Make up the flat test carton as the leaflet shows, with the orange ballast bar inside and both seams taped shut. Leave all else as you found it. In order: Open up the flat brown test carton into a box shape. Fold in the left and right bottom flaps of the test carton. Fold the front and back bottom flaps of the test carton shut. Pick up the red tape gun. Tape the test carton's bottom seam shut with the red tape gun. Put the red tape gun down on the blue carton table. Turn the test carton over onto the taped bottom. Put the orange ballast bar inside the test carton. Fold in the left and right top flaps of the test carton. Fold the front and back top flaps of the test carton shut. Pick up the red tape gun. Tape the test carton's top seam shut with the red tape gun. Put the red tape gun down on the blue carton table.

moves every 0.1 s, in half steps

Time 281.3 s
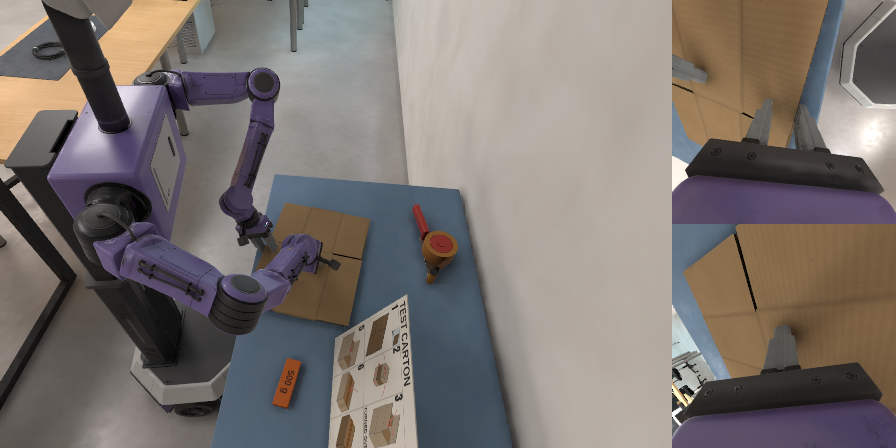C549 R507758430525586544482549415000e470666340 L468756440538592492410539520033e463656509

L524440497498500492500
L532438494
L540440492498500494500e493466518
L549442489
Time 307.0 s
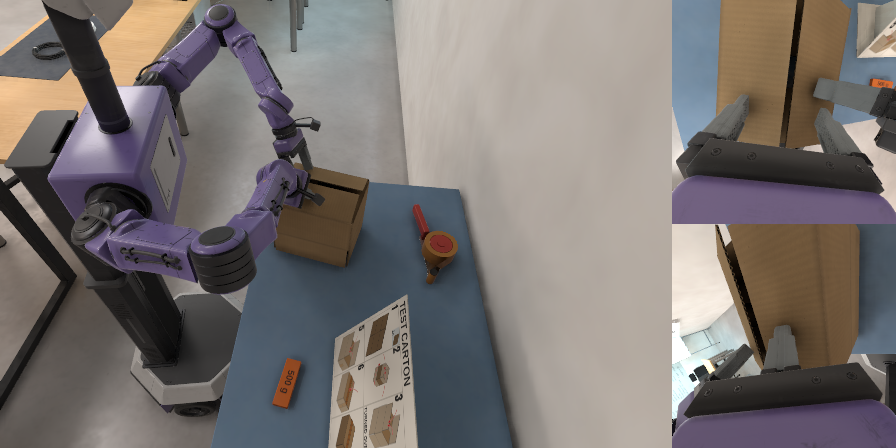C549 R499704449534577553475562426000e468633341 L493701464535590474468486406093e432631549

L500548496529500486500
R502506492 L500540498521500491500
R490476461e474480462 L502520500514498495500
R478444427e445468425 L502498502
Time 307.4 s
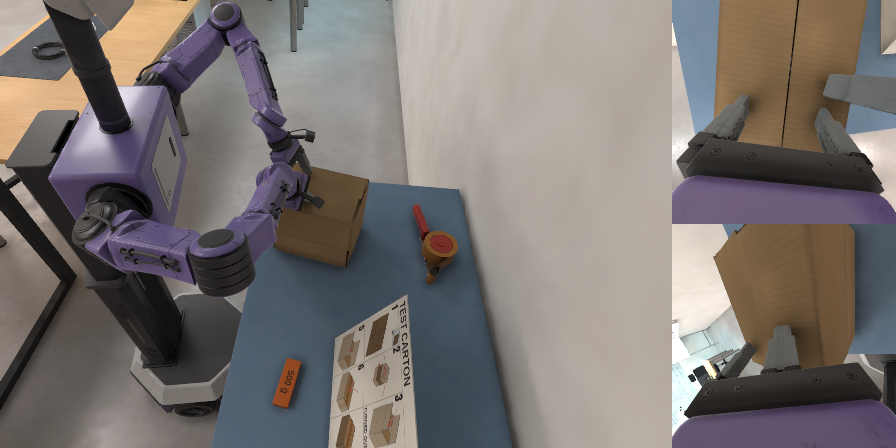C549 R498704447534578553475562426000e467633340 L493706463540590485467499406093e437627542

R471414412 L502472502
R469404414 L500450500
R471400426 L502432500
R482402431500498500500 L502424502
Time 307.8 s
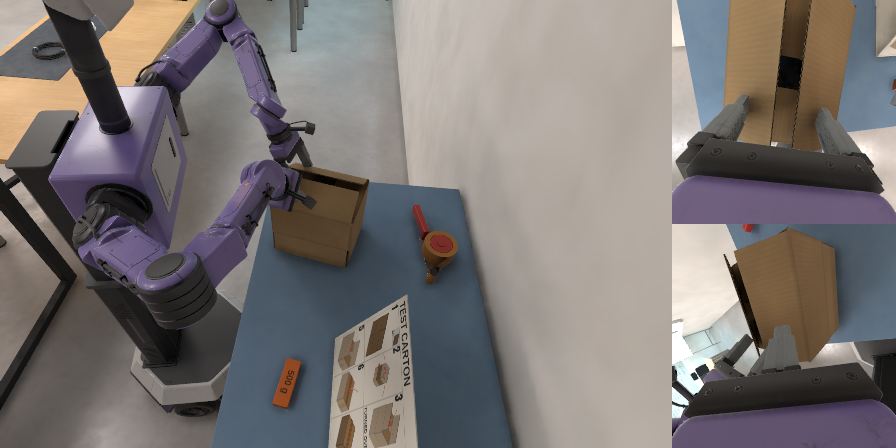C549 R494689433534578553475562426000e455628324 L493699463540591486468500405094e435624542

R515416419498486494500 L502436504
R548432401497472486500 L500456502
R573448383495460480500 L502472500
R579460375493454476540 L504478498
